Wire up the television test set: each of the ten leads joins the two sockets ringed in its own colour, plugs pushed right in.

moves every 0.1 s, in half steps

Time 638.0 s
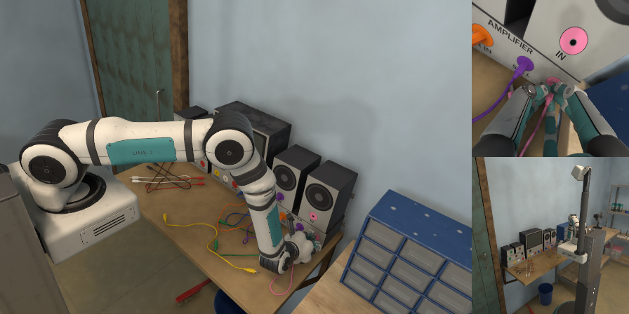C533 R579699433562542566561527425012t500487648i512497648m507511648r491513648l485495648e502578390

Rt500512493i483505489m490485489r512483489l517506490
Rt500521486i472509477m483476478r519473478l529509479
Rt500520487i473509479m484477479r518475479l528509480
Rm484478481
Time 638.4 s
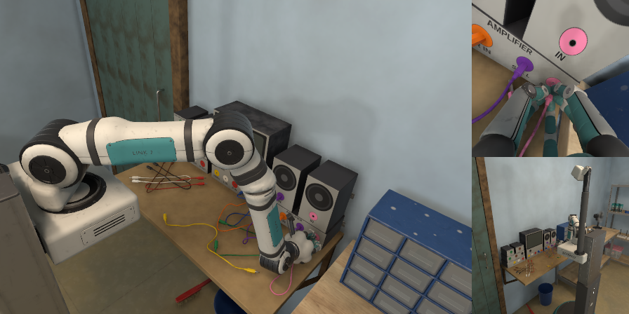C533 R579699433562542566561527425007t500489646i510497647m506509647r492511647l487495647e502578390

Rl526509481
hold
Rt500521486i471509477m482476477r519473476l529510477
Rt500524484i468510474m481474474r521471473l532511474
Rt500526481i466511470m479471470r522469469l534512470
R499498501
R503500506r522469469
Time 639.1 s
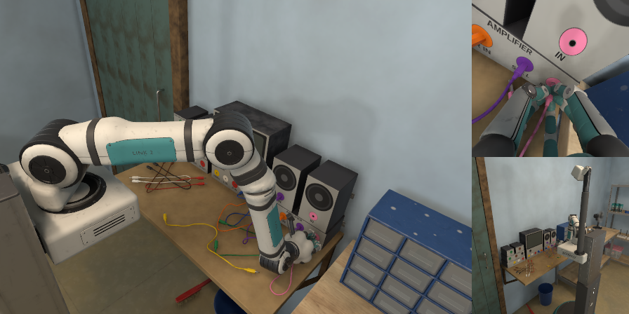C533 R579699433562542566561527425007t500490646i510497647m506509646r493511647l488495647e503578390

R505500509l534512471
R508500511
R512500513
R515500516
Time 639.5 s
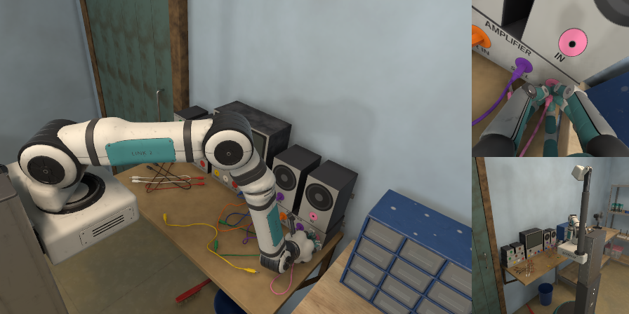C533 R580699434562542566561527425007t500490646i510497646m506509646r493511647l488495647e503579391

R515500519
R514500517
R512500516
R514500517500500500500
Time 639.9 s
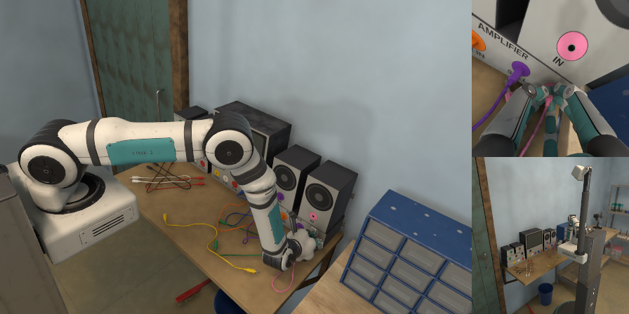C533 R582699436562542566561528425007t500490646i510498646m506509646r493511647l488496647e503579392

R515500519
R517500517
hold
hold
R512500513
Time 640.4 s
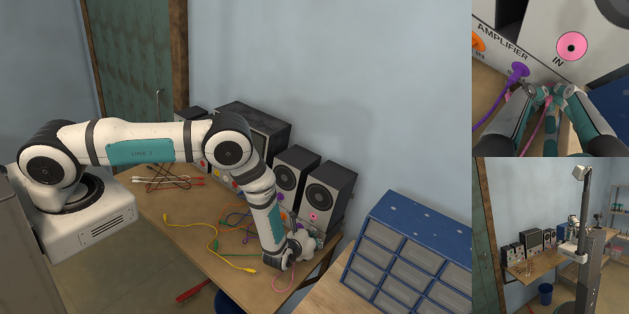C533 R582699436562542566560528425007t500490646i510498646m506509646r492511647l487496647e503580392

R507500510t500524482i467510471m480472471
R504500507t500515489i477507481m486480481r516478480l524508481
R503500506t500497497i498500494m499498494r503496493l504502494
R501500504t500484501i514495500m509512500r493510499l488497500
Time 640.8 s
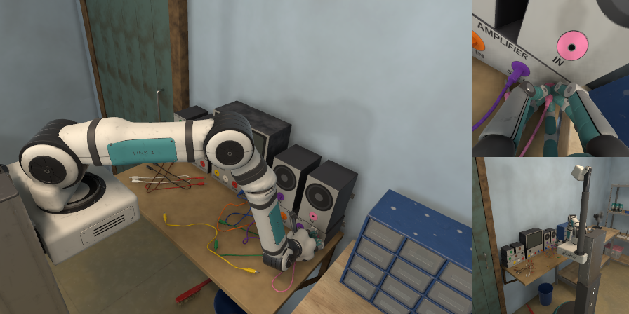C533 R582699436562542566561528425010t500488644i511497645m507510645r492511645l487495645e503579392

R499498501t500482502i517494501m511514501r491512500l485496501
R496496499i518494503m511515503r490513502l484496502
R494494497t500495500m505507501r495506501l492498501
R494492497i511496503m501502501l498499501
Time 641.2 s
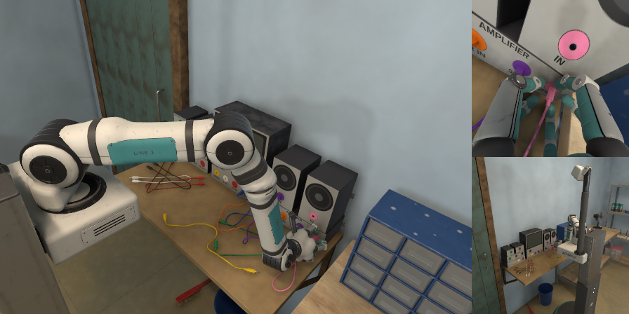C533 R581699436562542566561528425042t500472647i525492645m517523646r483523646l472491647e503579392

R497490497t500501500i509497503m499499500l501500500
R494484494
R492478491
R487470490499500501500r501499500
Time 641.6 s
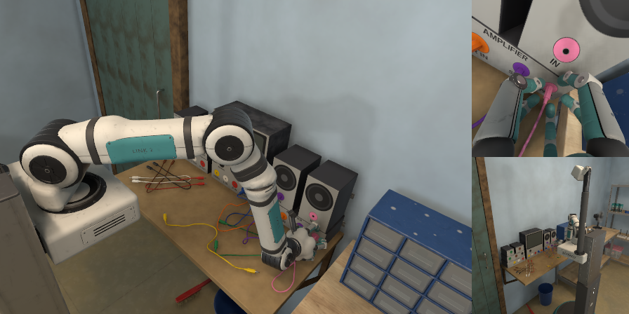C533 R580696434562542566561528425040t500472647i531490647m516523647r483523646l473491647e502576391

R480464485497500503500t500502500i499500500m499499500l502501500
R472456482494500506500t500501500i496501499r500499500l501500500
R464454482491500508500t500506498i489503496m495493497r505494497l508503497
R466464488488500511500t500501500i497501499m499499500r501499500l501500500
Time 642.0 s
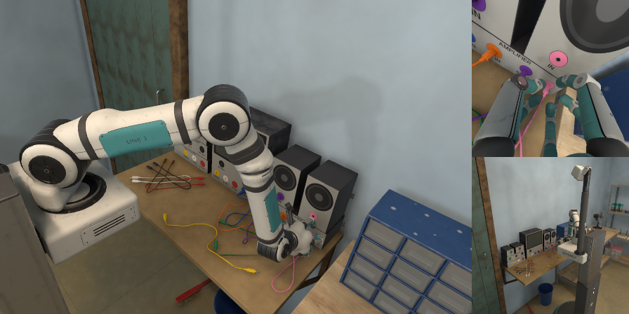C533 R574687430560549563559526424032t500476646i526491646m514519645r486520645l477493645e499564390

R475478494488500511500t500499500i497501500
R484488498493500507500
hold
Rm501501500
hold
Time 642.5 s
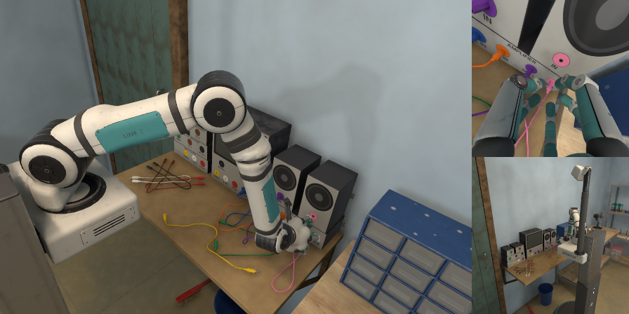C533 R571686430558554561558526422036t500474646i525492646m515521646r485521646l475492646e497557390

hold
hold
hold
R499498501
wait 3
